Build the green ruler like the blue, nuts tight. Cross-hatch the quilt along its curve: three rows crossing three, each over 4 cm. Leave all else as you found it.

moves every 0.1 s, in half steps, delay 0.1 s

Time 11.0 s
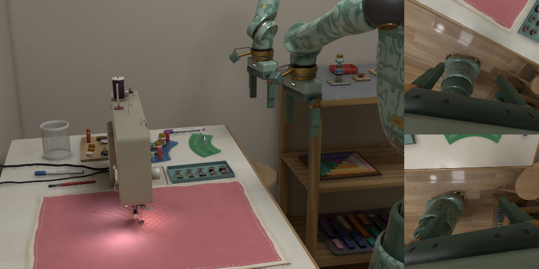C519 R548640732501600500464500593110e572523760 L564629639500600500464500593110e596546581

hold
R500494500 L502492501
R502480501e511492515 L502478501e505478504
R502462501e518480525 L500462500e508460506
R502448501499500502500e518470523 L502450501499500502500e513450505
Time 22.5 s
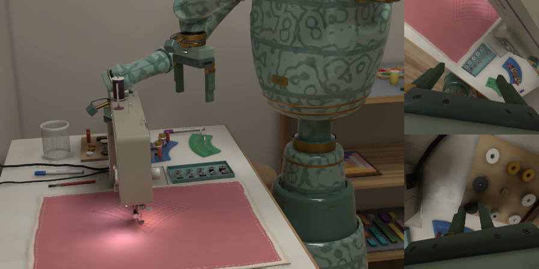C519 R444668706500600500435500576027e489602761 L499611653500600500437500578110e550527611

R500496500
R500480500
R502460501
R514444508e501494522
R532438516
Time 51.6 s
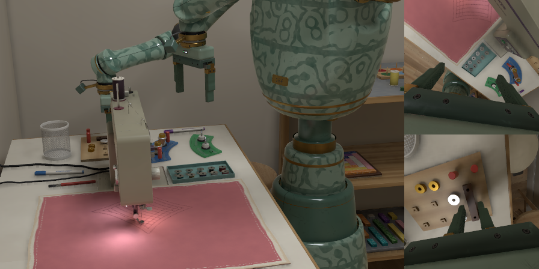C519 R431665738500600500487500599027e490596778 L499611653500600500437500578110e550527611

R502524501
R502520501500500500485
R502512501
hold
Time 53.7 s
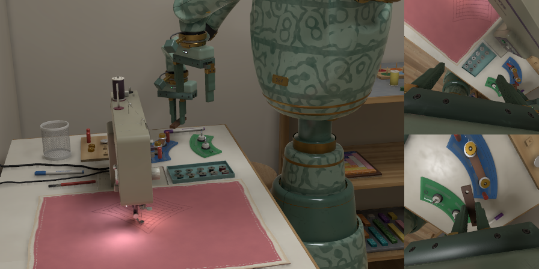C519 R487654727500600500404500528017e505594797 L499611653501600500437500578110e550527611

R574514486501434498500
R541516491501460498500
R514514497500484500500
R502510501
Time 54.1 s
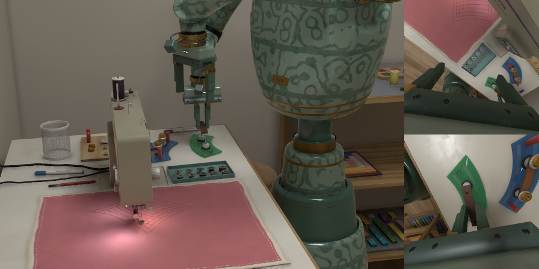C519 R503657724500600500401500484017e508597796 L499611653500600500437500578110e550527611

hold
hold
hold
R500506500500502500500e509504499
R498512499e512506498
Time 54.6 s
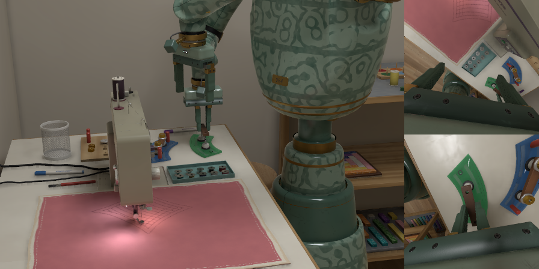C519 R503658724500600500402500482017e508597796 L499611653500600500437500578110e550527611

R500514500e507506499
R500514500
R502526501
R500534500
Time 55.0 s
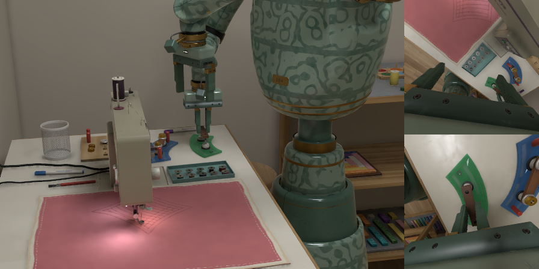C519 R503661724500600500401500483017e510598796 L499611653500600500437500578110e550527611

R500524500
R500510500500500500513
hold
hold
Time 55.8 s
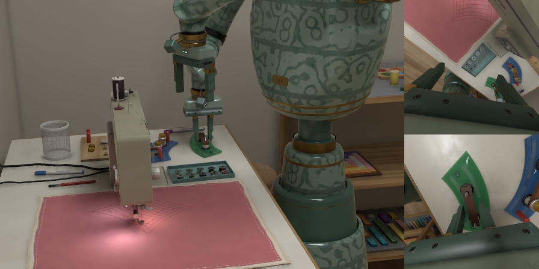C519 R503666724500600500401500483030e511599795 L499611653500600500437500578110e550527611

R477456503500510500500
R456458505500520500500
R441472505500528500500
R430486507500534500500
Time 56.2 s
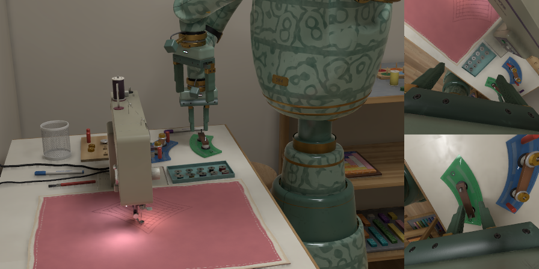C519 R499658725500600500400500490030e507596796 L499611653500600500437500578110e550527611

R425494507500536500500e482492497
R423494508500536500508e483494495
R424494509500536500500e483496493
R424496509499536502500
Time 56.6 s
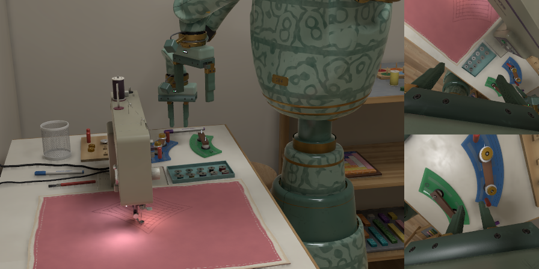C519 R483656726501600500401501516038e503594795 L499610653500600500437500578110e550527611

R423498508499534502500
R425500507500534500500
R425500507500536500500
R425502507499536502500
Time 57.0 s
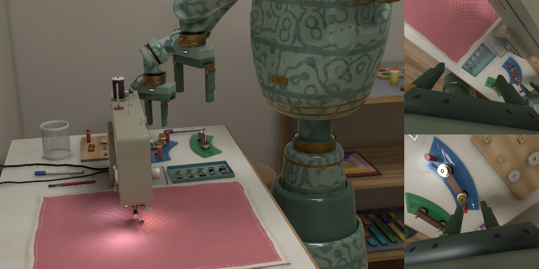C519 R466655728501600500409501541038e498593792 L499611653500600500437500578110e550527611

R424504509499536502500
R424504509501534503500
R429506509502534501500e482510466
R436510507500532500500e485512463
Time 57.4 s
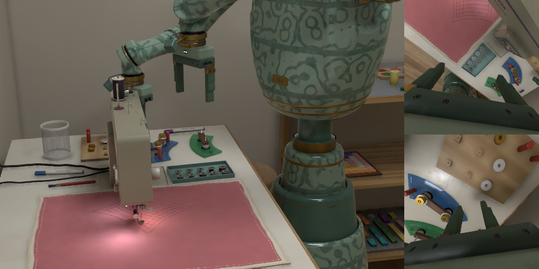C519 R450656730500600500423500564038e493594787 L499611653500600500437500578110e550527611

R453524504499522502500
R475534502501510503500
R490530502501504503500
R497518501
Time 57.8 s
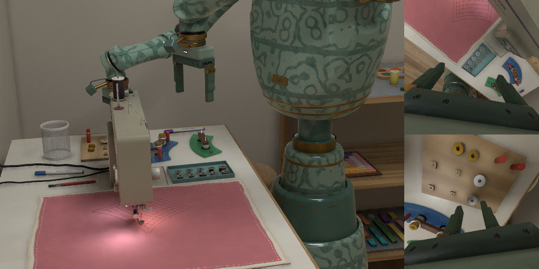C519 R439661730501600500435501576038e491597780 L499611653500600500437500578110e550527611

R502510501
hold
hold
hold
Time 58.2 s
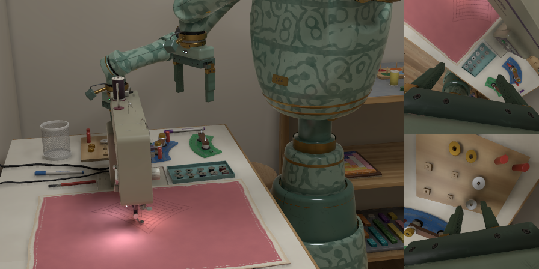C519 R439664731500600500435500576038e492598779 L499611653500600500437500578110e550527611

R500500500
hold
R501508498
R501516498
R501518498
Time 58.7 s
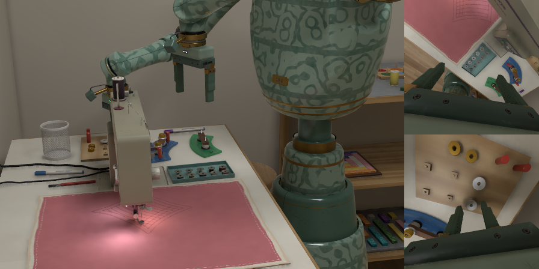C519 R439665730500600500435500576038e492598779 L499611653500600500437500578110e550527611

R502516501
R502510501
hold
hold
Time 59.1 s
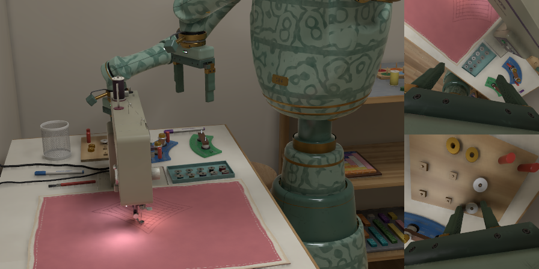C519 R439668730500600500435500576038e493599777 L499611653500600500437500578110e550527611

R500498500500500500484
hold
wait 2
R500496500
R500476500
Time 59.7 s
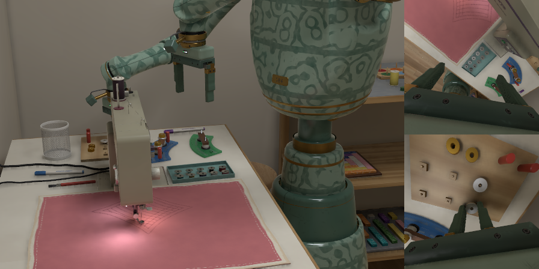C519 R439668730500600500435500576025e493599777 L499611653500600500437500578110e550527611

R504452500
R526438500
R553440503
R581458504
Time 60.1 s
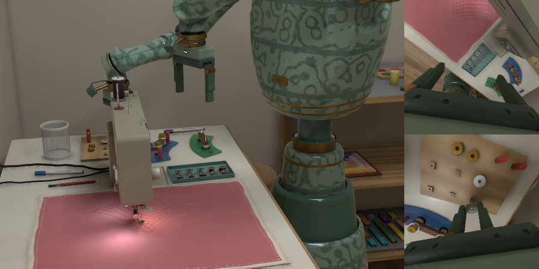C519 R441660730500600500435500576025e492596782 L499611653501600500437500578110e550527611

R602480505e536490554
R616492504e544494549
R616496504e544492545
R618500504e544494540
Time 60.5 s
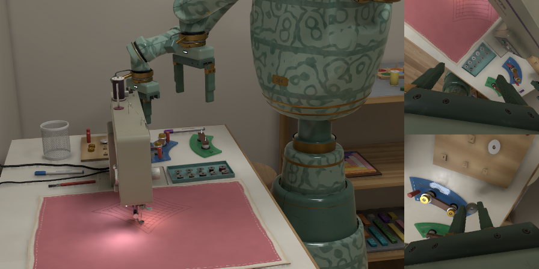C519 R461654731499600500435500576025e499593793 L499611653501600500437500578110e550527611

R617504506e546498535
R615506506e549502527
R613510505e553504523
R599514503e550508515
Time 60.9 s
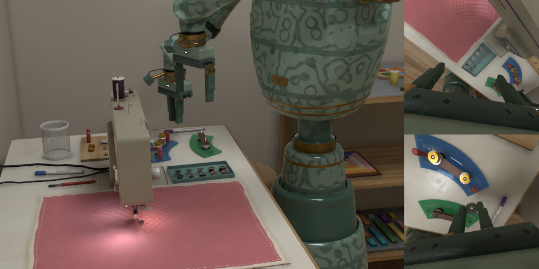C519 R485654732500600500435500576025e509592801 L499611653501600500437500578110e550527611

R577518502e544510508
R545518502
R515514500
R502508501
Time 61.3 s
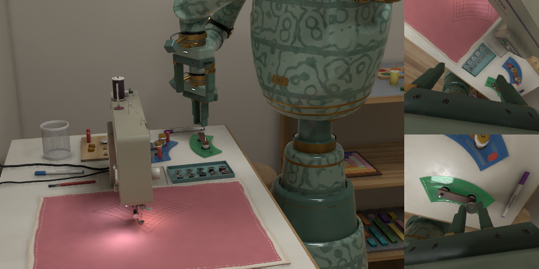C519 R502657733500600500435500576025e518594803 L499611653500600500437500578110e550527611

R497504501
hold
R500500500
hold
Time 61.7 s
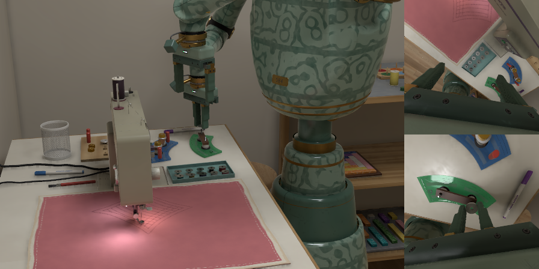C519 R502659733500600500435500576025e518594803 L499611653500600500437500578110e550527611

hold
R500504500
R498510499
R499510497
R501510498
R502514501
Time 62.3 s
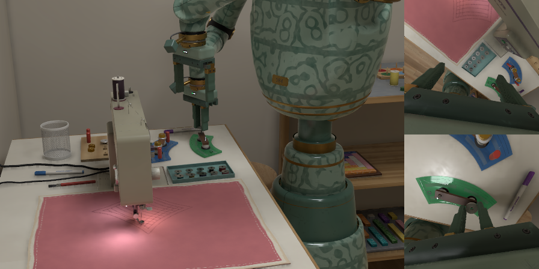C519 R501660733500600500435500576025e519595803 L499611653500600500437500578110e550527611

R501518503
R500516500
R500506500500500500511
hold
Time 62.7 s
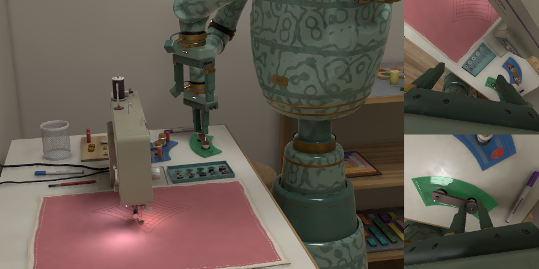C519 R501664733500600500435500576025e520596802 L499611653500600500437500578110e550527611

hold
hold
R500496500
R498476499
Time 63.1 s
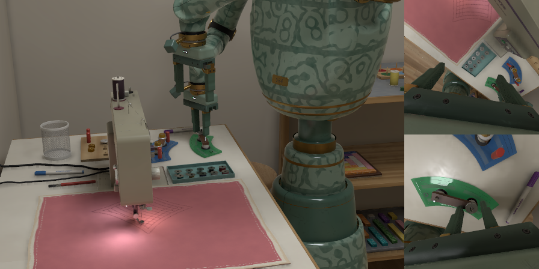C519 R501664733500600500435500576036e520596802 L499611653500600500437500578110e550527611

R490458498
R456460496
R415474494
R391486495
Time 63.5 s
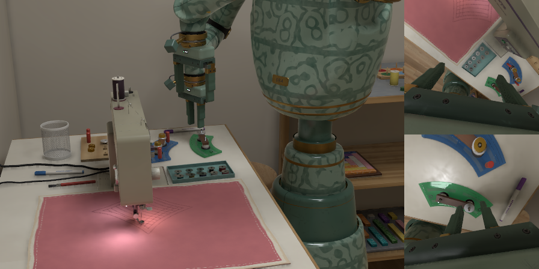C519 R495657732500600500435500576036e515594802 L499610653500600500437500578110e550527611

R387490495500500500503e449500472
R389492494e455504468
R390494492e455504463
R388496493e455504457
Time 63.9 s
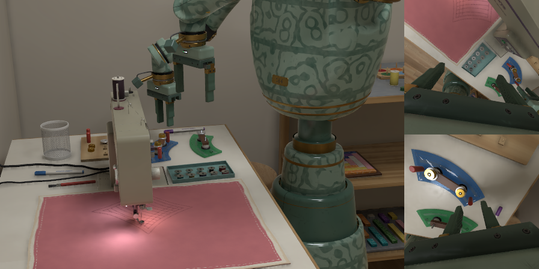C519 R471655731501600500435501576039e504594797 L499610653500600500437500578110e550527611

R389500494e459508454
R389502494e459510448
R392506493
R392506493
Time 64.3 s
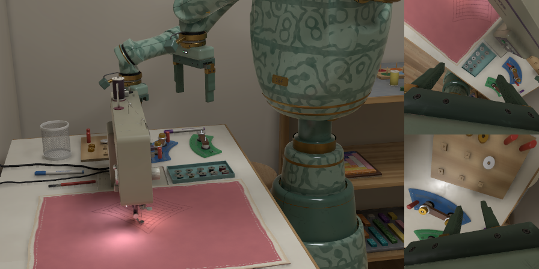C519 R447656730501600500435501576039e494595787 L499611653500600500437500578110e550527611

R398510494
R425524496
R457540499
R483536499
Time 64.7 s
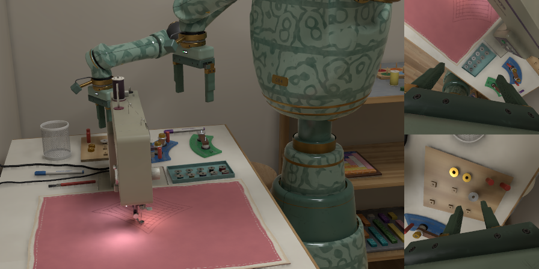C519 R428659728501600500435501576039e486595773 L499611653500600500437500578110e550527611

R496522500
R500512500
hold
hold
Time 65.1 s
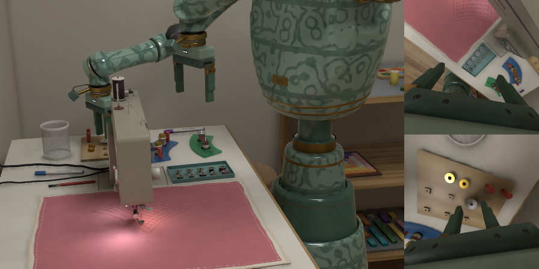C519 R427664728500600500435500576039e485596769 L499611653500600500437500578110e550527611

hold
R502500501
hold
R502500501
hold
R502498501
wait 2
R500508500
